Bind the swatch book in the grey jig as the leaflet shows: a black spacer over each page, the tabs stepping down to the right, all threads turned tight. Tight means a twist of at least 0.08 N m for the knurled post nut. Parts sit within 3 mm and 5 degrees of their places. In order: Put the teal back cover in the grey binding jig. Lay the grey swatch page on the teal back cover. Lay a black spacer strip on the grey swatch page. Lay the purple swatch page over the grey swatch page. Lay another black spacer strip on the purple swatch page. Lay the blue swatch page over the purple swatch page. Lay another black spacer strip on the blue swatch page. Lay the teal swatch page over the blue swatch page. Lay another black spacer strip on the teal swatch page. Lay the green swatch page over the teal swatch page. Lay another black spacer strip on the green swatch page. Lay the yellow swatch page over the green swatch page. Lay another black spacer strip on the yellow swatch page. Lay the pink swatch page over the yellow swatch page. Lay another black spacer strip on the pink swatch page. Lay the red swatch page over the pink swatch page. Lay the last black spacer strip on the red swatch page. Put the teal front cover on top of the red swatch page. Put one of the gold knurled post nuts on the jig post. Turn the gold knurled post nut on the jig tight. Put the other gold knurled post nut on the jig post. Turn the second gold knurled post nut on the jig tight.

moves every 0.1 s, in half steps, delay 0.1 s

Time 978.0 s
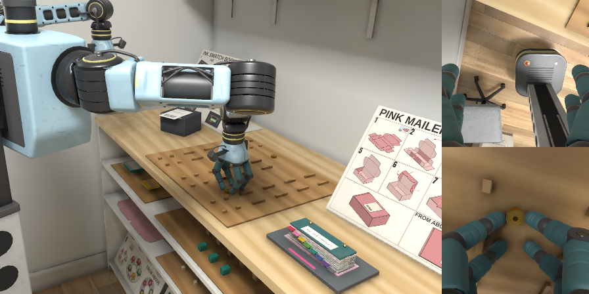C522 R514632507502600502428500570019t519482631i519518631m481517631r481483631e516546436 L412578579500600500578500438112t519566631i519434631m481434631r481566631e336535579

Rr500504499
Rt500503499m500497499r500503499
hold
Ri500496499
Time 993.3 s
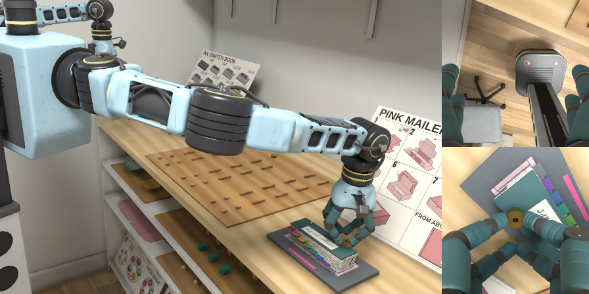C522 R570621432501600508402499519009t518488630i519513630m481507628r481494628e501550397 L412578579500600500578500438112t519566631i519434631m481434631r481566631e336535579

R514500484500658498500t501500500i500500501m500507503r500493503
R509500479500658500500i500501500r500493502
R504500476500658500500t501501500i500501500
R500500475500658500500t501500500r500498501
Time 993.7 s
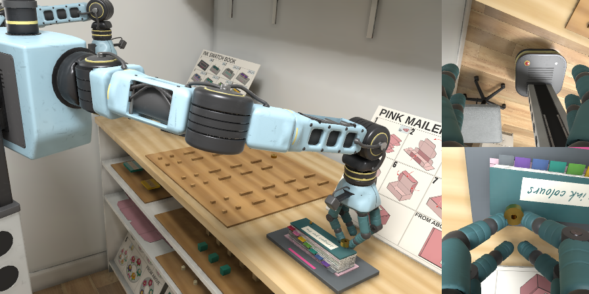C522 R574621430507600504448500585009t518487631i519512630m481511630r481489630e501550397 L412578579500600500578500438112t519566631i519434631m481434631r481566631e336535579

R496498478500658498500t500502500i500499500
R493500479500658498500i500498500m500499500r500501500
R489498480500658498500t500503500e499506502
R485498481500658500500t500502499i500499500
